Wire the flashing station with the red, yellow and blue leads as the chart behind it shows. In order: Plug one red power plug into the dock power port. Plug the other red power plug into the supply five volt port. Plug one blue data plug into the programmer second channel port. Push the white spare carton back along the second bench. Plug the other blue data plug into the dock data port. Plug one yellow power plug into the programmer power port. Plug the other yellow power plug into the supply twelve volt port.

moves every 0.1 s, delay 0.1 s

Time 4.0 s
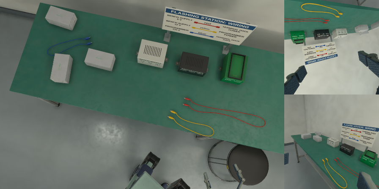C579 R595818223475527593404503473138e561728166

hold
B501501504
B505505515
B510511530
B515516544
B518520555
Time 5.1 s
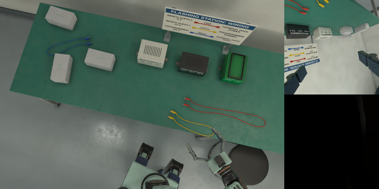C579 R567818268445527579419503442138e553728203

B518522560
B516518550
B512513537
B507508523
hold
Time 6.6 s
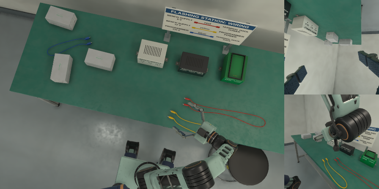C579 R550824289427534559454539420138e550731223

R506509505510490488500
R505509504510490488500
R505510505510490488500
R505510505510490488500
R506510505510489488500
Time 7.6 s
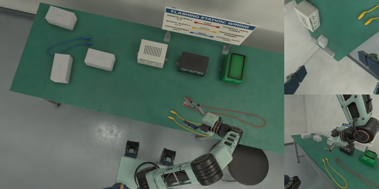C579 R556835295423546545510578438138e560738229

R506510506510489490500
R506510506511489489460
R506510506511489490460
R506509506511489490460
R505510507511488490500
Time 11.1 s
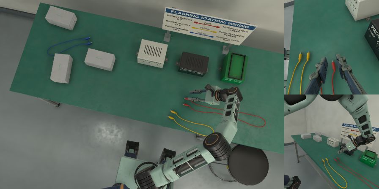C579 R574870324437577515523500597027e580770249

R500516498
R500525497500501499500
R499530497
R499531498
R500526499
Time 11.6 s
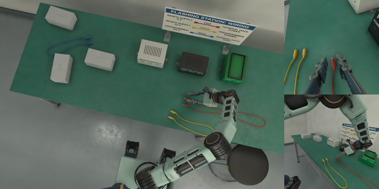C579 R574881323438577515524500597027e582774250

R500519499
R500512499
R500505500
R500502500
hold
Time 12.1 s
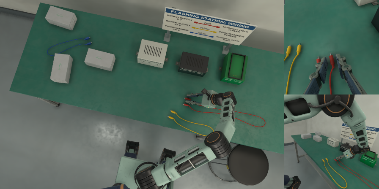C579 R574889323438577516524500597027e584780251

R500500500500500500473
hold
hold
hold
hold
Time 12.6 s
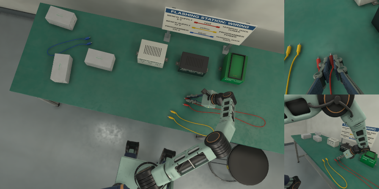C579 R574889323438577516524500597011e584780251

hold
hold
hold
R500491500
R501481500500501500500
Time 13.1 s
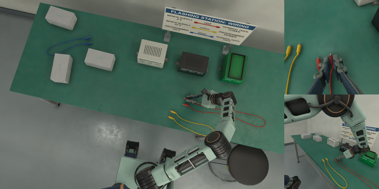C579 R574888323438577515524500597011e584780251

R506470501500505499500
R511465502500510500500
R516467504500515501500
R519473505500517501500
R521478505500518500500
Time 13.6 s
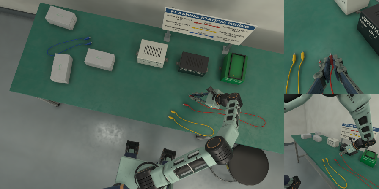C579 R581871325443577528544500590011e581767244

R521481505500519500500
R521484505501519500500
R522486505501519500500
R522488505501519500500
R522491505500519500500
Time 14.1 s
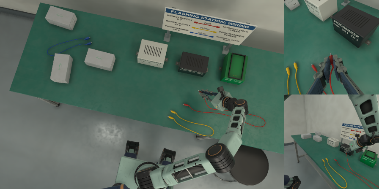C579 R592863328456577546572500569011e579759236

R523493505500519500500
R523494505500519500500
R523497505500519500500
R524498505501519500500
R525499506501519500500
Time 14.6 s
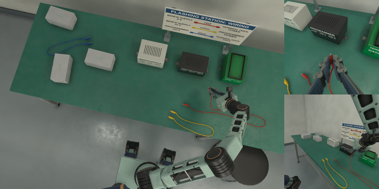C579 R604860330473577557590500543011e577755234

R524501505500519500500
R525502506500519499500
R526502506500519499500
R528503506500520500500
R529504506500520500500
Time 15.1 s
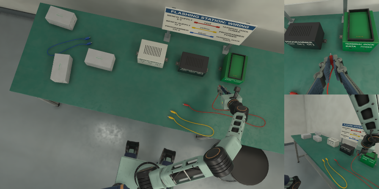C579 R619862334497577564600501504011e575754235

R532506506500519499500
R535506507500517499500
R530506507501511500500
R522506505501506500500
R513503502500503499500
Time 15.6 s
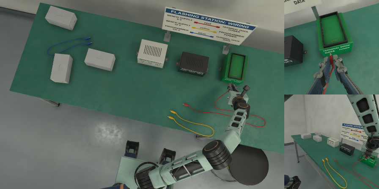C579 R634865337512577563598501480011e576757241

hold
hold
hold
R505508499
R510517497
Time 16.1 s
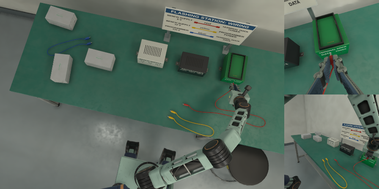C579 R636865337514577562598500478011e576759242

R515526496
R519530496499500500500
R518527502
R514520508
R508510511
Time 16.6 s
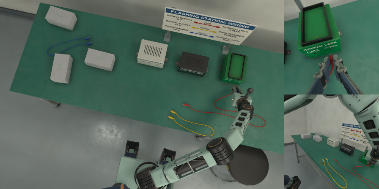C579 R645880338513578561598500479011e584773245

R504503510
R503499509
R502500509
R502499509
R502499511
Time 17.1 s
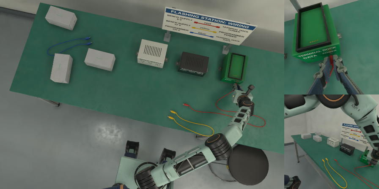C579 R646881341513578561598500479011e583776249

R503499513
R503499514502501499500
R503499514
R501498509
R500498504
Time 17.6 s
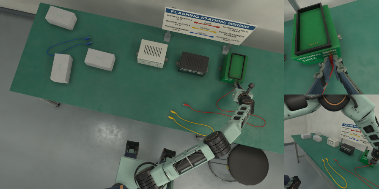C579 R647881343513579560598500478011e582778252

R499499499
R499499498
hold
hold
R499499499500499501516
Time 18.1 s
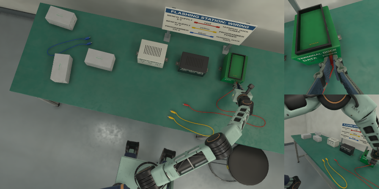C579 R647881343514577562598500478011e583777249

hold
R500499499500500500500
hold
R499496497
R498490491
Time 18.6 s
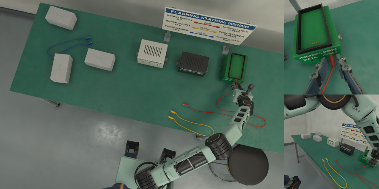C579 R646881342514577562598500478027e583777249

R492482485500498500500
R482478480500493500500
R473480481500487500500e495475480
R468486485499483500500e496483484
R466492489499481501500e499490486
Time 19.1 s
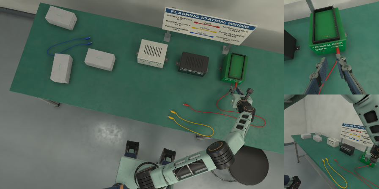C579 R636870333504577563600499494027e581764239

R467495490500480501500
R470496492500480501500
R471498492500480501500
R472498492500480501500
R473499491500480501500
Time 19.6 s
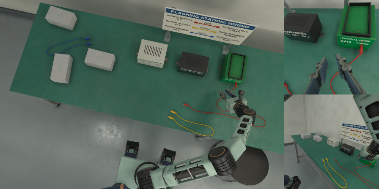C579 R620868328481577561595500530027e582763234

R474499492500480500500
R475500492499481500500
R474500492499481501500
R474501493500480501500
R474502493500480501500
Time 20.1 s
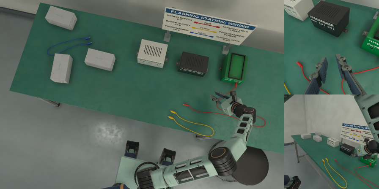C579 R606868324461577550578500562027e583765234

R474503492500481501500
R474504492500481500500
R473504491500481500500
R471506491500480501500
R470508491499481501500
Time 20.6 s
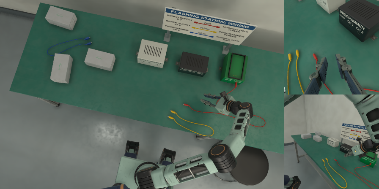C579 R593869319446577535554499584027e584766237

R467509490499481500500
R464510489500482500500
R467510490500485500500
R474509492500492500500
R483506495500496501500
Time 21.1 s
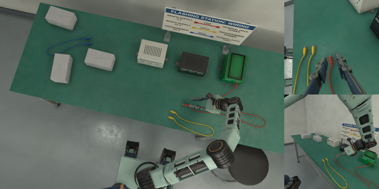C579 R575874314438577517526499597027e582767241

R493503497
hold
hold
hold
R500509501499501499500
R499518502499501498500
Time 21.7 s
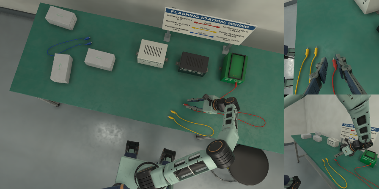C579 R572876313437576516524500597027e582767242

R498524501
R499525501500500499500
R499520501
R500513501500500499500
R500507500
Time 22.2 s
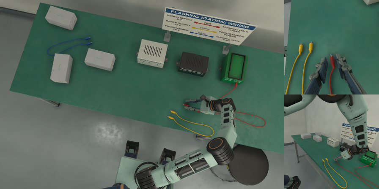C579 R571888313439578515524500597027e584774245

hold
hold
R500499500500500500473
hold
hold
